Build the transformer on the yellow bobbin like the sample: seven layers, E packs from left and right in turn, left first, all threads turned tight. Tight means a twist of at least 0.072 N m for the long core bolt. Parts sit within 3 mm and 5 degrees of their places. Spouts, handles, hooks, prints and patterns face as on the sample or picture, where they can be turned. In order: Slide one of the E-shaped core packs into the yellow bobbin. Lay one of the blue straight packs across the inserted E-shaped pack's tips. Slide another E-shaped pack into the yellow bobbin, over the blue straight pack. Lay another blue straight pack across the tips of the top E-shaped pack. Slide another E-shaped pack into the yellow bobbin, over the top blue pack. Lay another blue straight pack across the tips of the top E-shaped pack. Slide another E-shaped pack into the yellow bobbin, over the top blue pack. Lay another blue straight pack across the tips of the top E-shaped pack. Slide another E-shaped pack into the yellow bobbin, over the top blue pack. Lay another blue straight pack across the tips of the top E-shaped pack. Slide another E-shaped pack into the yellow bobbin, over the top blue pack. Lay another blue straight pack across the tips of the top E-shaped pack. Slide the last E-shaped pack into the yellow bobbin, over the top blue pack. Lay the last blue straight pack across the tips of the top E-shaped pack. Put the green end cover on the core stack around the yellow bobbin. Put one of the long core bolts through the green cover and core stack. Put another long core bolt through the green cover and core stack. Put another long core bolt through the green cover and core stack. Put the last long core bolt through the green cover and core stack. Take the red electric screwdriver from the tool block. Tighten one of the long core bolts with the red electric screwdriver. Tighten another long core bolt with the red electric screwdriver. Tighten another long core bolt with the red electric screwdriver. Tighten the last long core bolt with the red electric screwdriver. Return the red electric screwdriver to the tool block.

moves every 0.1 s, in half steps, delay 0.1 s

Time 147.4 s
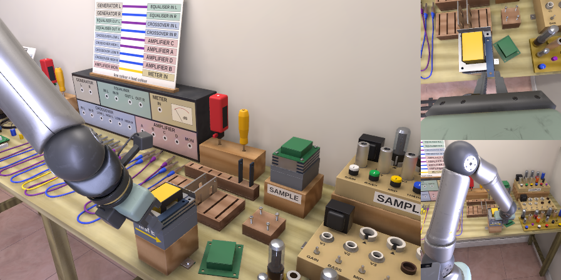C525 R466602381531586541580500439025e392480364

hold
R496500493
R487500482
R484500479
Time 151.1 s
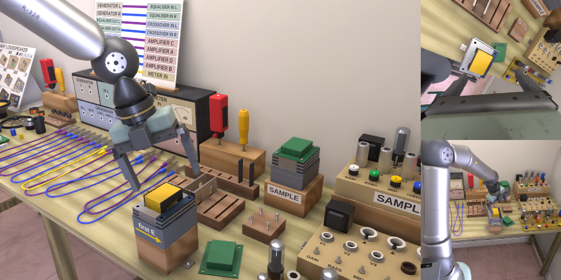C525 R472586395530595494596470500110e382479383

R509500562472476495500
R512500562470478496500
R512500562470478496500
R512500562473476496500e498528562
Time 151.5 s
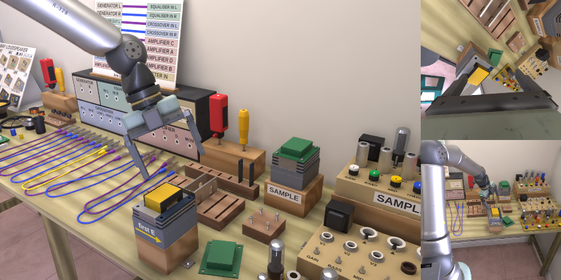C525 R475585410535591478592470524110e383483395

R512500562473476496500e498530562
R514506561470476496500e504534559
R516514555472478495500
R519528546472478495500
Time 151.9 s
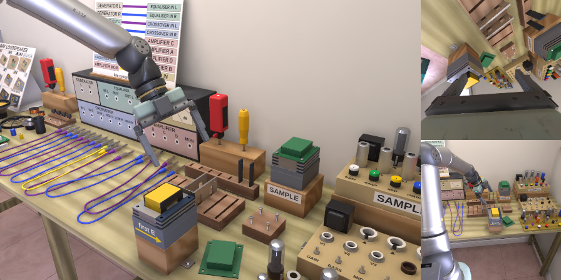C525 R478586425544583465584477549110e384492412

R522544538472476495500
R525556532472476495500
R527562526473478496500
R526564525472478498500
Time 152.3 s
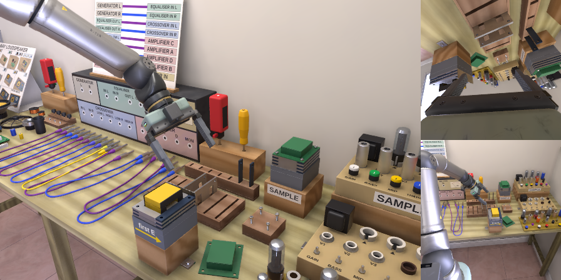C525 R483595432552573457574485565110e386501422

R524564524473478496500
R520562519479482496500
R513558513486488497500
R506548506
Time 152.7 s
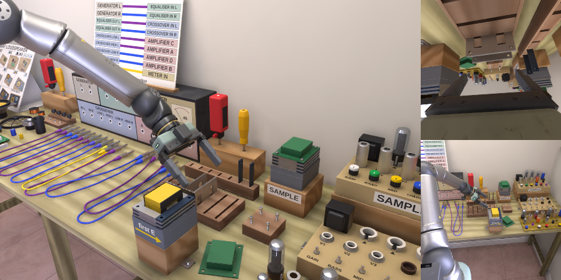C525 R488609438561563452563498578110e389516434

R501540501
R500524500
hold
R500500500
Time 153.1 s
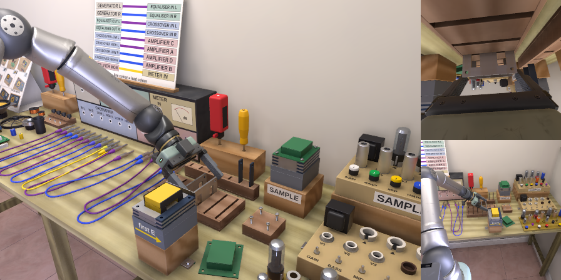C525 R489618438562561452561500579110e390523438

hold
hold
R500500500500498500460
R500500500500498500460
R500500500500500500460
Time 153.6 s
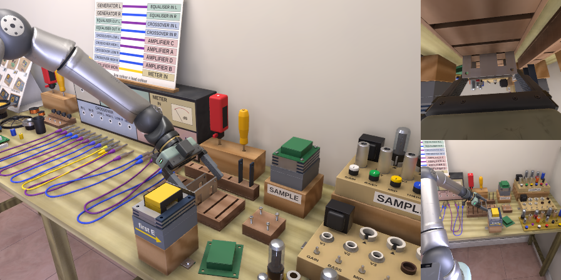C525 R489618438563561452561500580095e390523438

R500500500500502500490
R499484499500500500490
R499458499500500500490
R499446496507500507500
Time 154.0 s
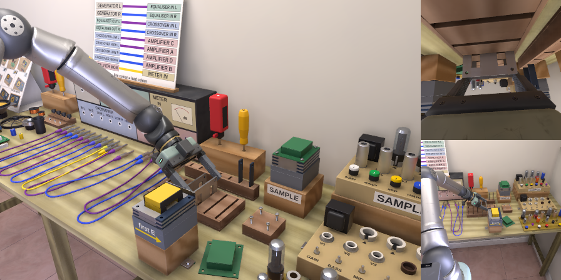C525 R489617438563561452561500579096e389522437

R498454493514500520500
R497460489520500528500
R498464487522500529500
R507470479522500529500
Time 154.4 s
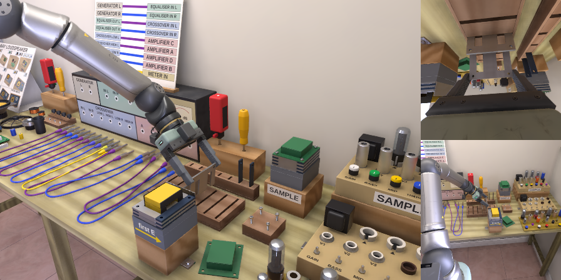C525 R488606436552575460561500579096e395506422

R516478466522500529500
R526482453523500528500
R533484446523500528500
R536486440522500529500
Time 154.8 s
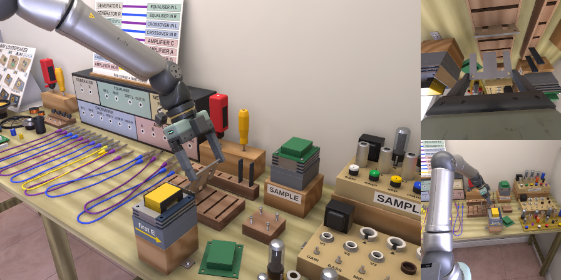C525 R492600428534591474561500580096e406500404

R536486440522500529500
R536486440523500528500
R536486440523500528500
R533486440522500529500
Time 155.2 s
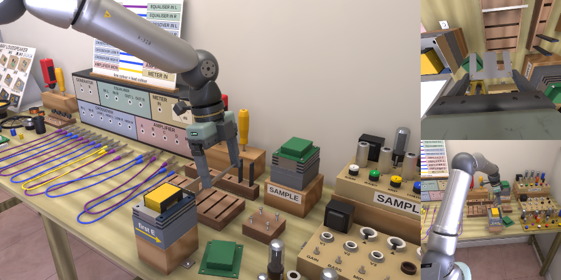C525 R499598416515598489561500580096e415501391

R529486442522500529500
R519492443522500529500
R505498446522500529500
R487506451523500528500
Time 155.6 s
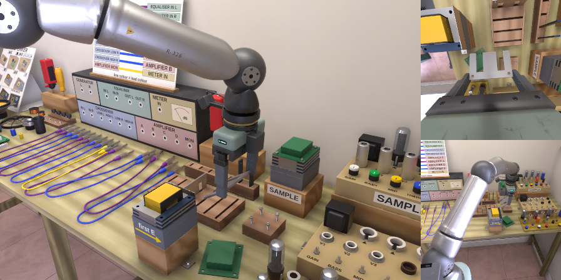C525 R505595403492600506561500580096e427509377

R471512452522500527500
R462514452520500528500
R460516455522500529500
R461516454522500529500
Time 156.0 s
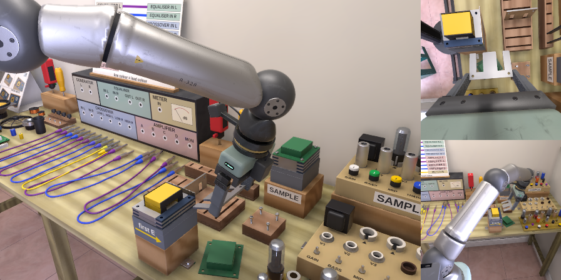C525 R499598391469592524561499580096e433515362

R463514455520500528500e516528460
R466512469516500524500e509520473
R466508489510500515500
R475502500504500507500
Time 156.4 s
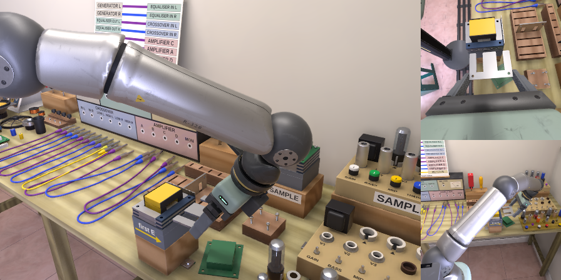C525 R491601383453580536561500579096e435519355

hold
hold
R500500500
hold
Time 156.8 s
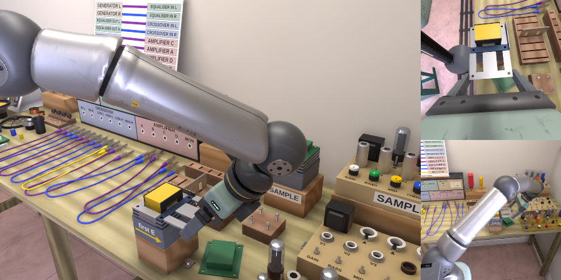C525 R488601383451579537561500579096e434518355

hold
R500500500
R494500503
R485500510501500501500
R479500516
R478502517
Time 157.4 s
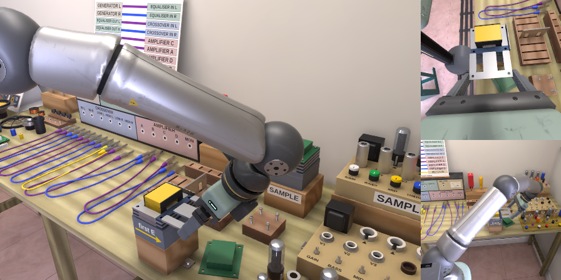C525 R487601384451579537561500579096e434517355

R478500517
R478500517
R479500516
R480500514
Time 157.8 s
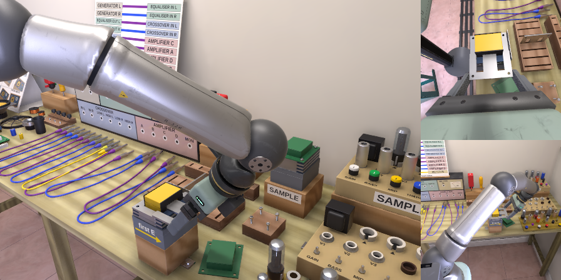C525 R482601388451579538561500579096e431513356

R486500512
R493500507
hold
hold
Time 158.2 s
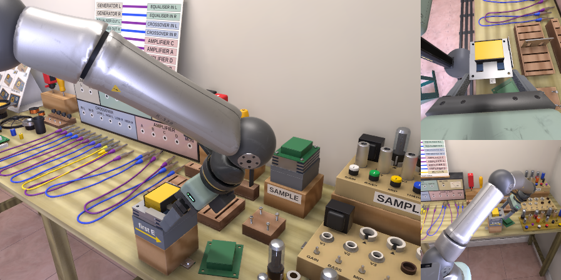C525 R479601391451579538561500579096e429511357

hold
R500500500500500500510
R500500500500500500509
hold
hold
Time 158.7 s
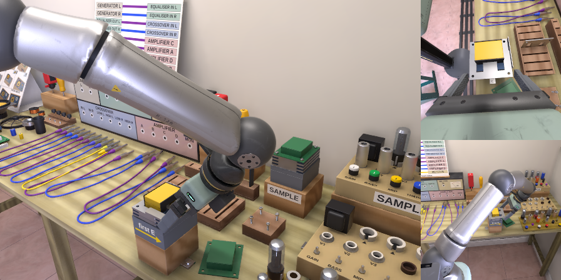C525 R479601391451579538561500579106e429511357

R503500497
R514500488
R525500480
R522500483
R513500490
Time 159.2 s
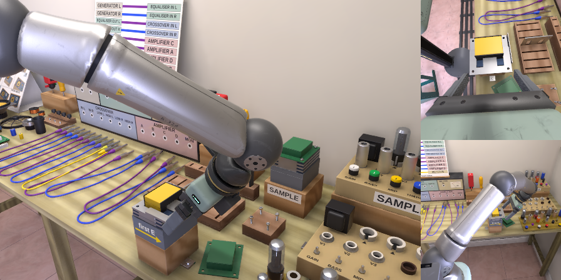C525 R482601388451579538561500579105e432514356

R506500494
hold
hold
R500500500500500500464
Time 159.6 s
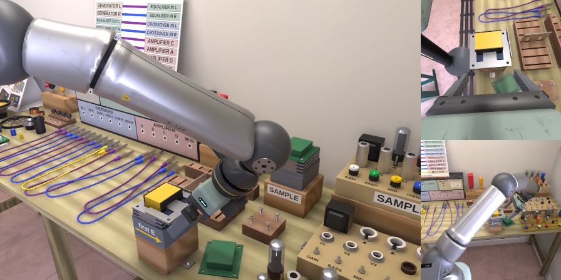C525 R483601387451579538561500579105e432514356

hold
hold
hold
R499500501
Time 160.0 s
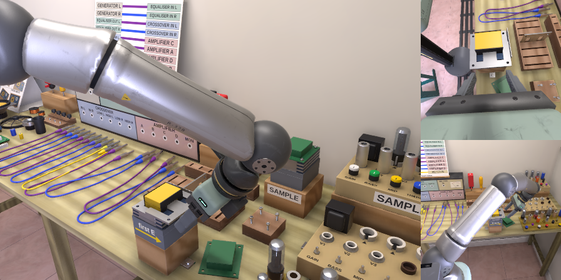C525 R483601387451579538561500579069e432514356

R489500509
R482500516
R479500516
R480500514
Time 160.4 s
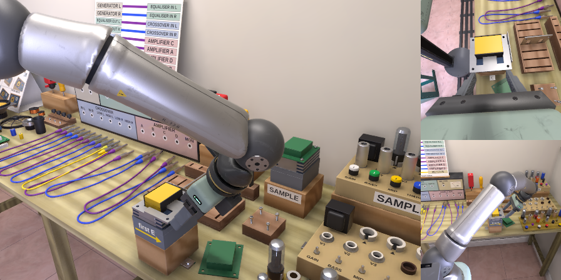C525 R480602390451579538561500579069e430512357

R486500512
R490500507
hold
hold
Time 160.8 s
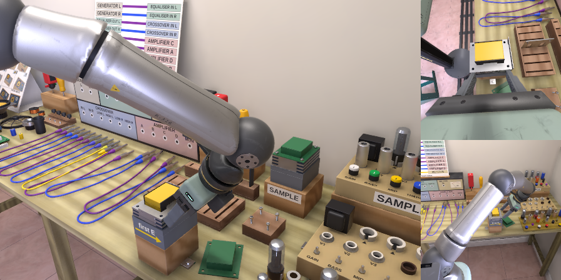C525 R478602391451579537561500579069e429510357

hold
R517482491496500493500
R532466484490500485500
R535466504483500478500
R533474529478500473500
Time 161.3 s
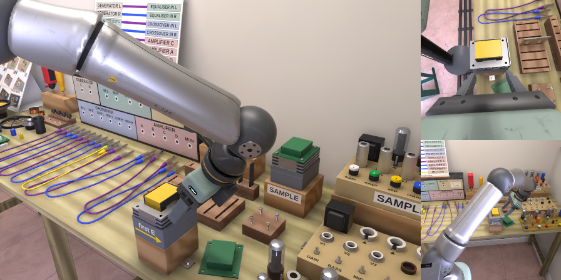C525 R482597389457584533561500579069e426507359

R530480546478500471500
R528482549478500471462
R528484552478500471500
R528484555478500471500
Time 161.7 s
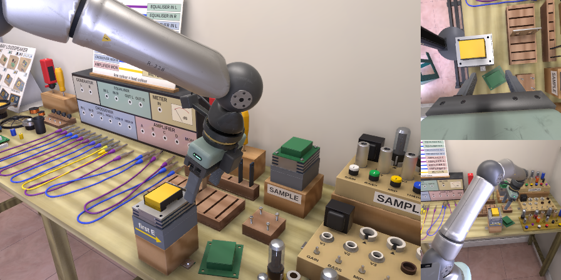C525 R489592399477596518561500579035e421501370

R526486553478500471500
R525486555478500471500
R518492556478500471500
R512496562478500471500
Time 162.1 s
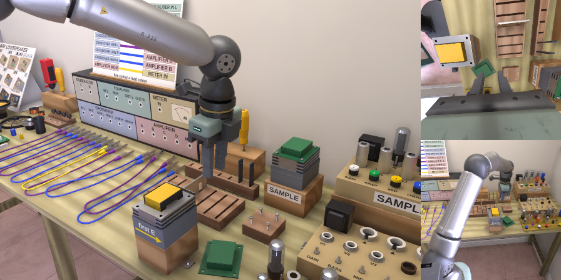C525 R494590410496600503561500580031e417499379

R507502565477500472500
R505506566477500472500
R501508568478500471500
R500506569478500471500
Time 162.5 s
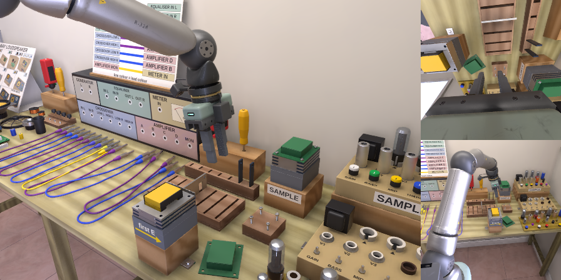C525 R496590424518597486561500580031e411499393

R500506569478500471500
R501508568478500471500
R504510565477500469500
R511516561477500469500e474552584
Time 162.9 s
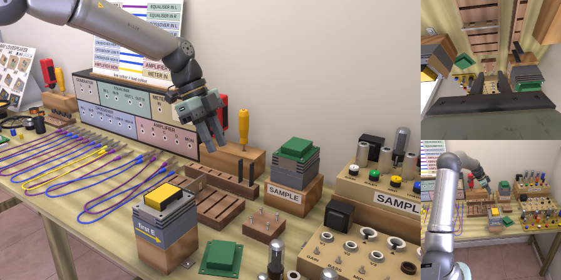C525 R497591442542585469561500580031e404506415

R519524552478500471500e481564579
R526530545478500471500
R533538535477500472500
R537544528478500473500
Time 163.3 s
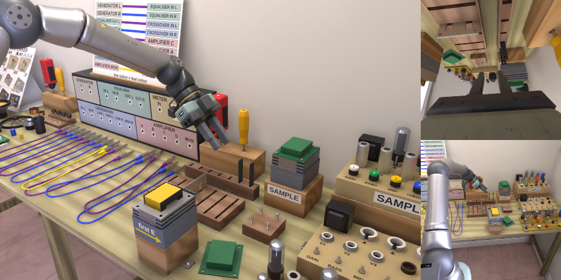C525 R500596452557570457561500579031e401518427

R537544519484500476500
R534538511488498483500
R530532498494498492500
R527528490
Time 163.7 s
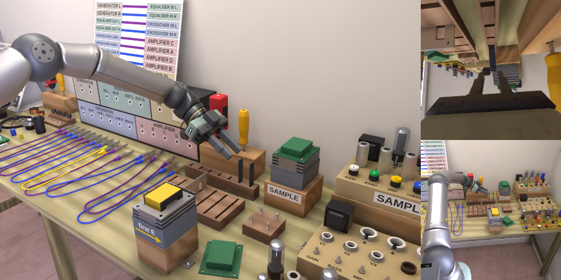C525 R509606456568552448560500580031e404539437

R515516493500500500500
R504506499
hold
hold
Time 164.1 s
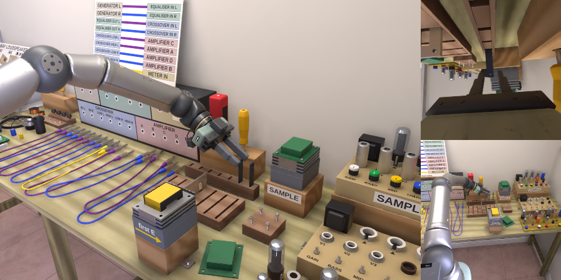C525 R512609455568552448560500580031e406541437

hold
R500500500500500500470
hold
hold
